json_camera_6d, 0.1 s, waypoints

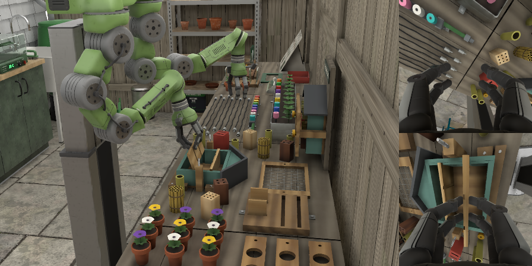R -24 46 1700, 29 91 28, -94 22 25, 4, tips 19 -9 146, 18 11 146, -18 10 146, -18 -10 146. L 174 -176 2046, 3 94 35, 30 33 -90, 56, tips 18 36 147, 18 -36 146, -18 -36 146, -18 36 146. Base. Camera 771, -3 -94 -35
{"right": {"position": [-0.024, 0.046, 1.700], "rotation": [-0.169, 0.336, -0.927, -0.941, 0.223, 0.253], "gripper": 0.004, "thumb": [0.019, -0.009, 0.146], "index": [0.018, 0.011, 0.146], "middle": [-0.018, 0.010, 0.146], "ring": [-0.018, -0.010, 0.146]}, "left": {"position": [0.174, -0.176, 2.046], "rotation": [0.954, -0.129, 0.269, 0.297, 0.327, -0.897], "gripper": 0.056, "thumb": [0.018, 0.036, 0.147], "index": [0.018, -0.036, 0.146], "middle": [-0.018, -0.036, 0.146], "ring": [-0.018, 0.036, 0.146]}, "base": [0.000, 0.000, 0.000]}

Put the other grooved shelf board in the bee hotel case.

{"right": {"position": [-0.009, 0.049, 1.699], "rotation": [-0.166, 0.343, -0.925, -0.983, 0.022, 0.184], "gripper": 0.000, "thumb": [0.018, 0.006, 0.140], "index": [0.018, -0.010, 0.136], "middle": [-0.018, -0.009, 0.137], "ring": [-0.018, 0.007, 0.138]}, "left": {"position": [0.174, -0.176, 2.046], "rotation": [0.954, -0.129, 0.269, 0.297, 0.326, -0.897], "gripper": 0.056, "thumb": [0.018, 0.036, 0.147], "index": [0.018, -0.036, 0.147], "middle": [-0.018, -0.036, 0.147], "ring": [-0.018, 0.036, 0.147]}, "base": [0.001, 0.000, 0.000]}
